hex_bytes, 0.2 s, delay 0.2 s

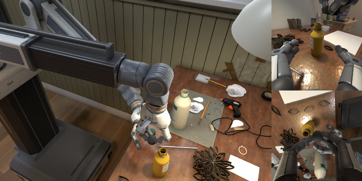R 58 557 397, 0 100 0, -82 0 58, 18, tips 0 -18 144, 12 20 146, -12 16 146. L 67 648 448, 35 17 -92, -93 0 -36, 100, tips 0 59 145, 12 -58 147, -12 -58 147. Camera 750, 0 66 75, 100 0 0

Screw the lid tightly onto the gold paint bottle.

800800800800800800F918008008008008008008008008007FD7F49148008008006728007CD800800833800800833800
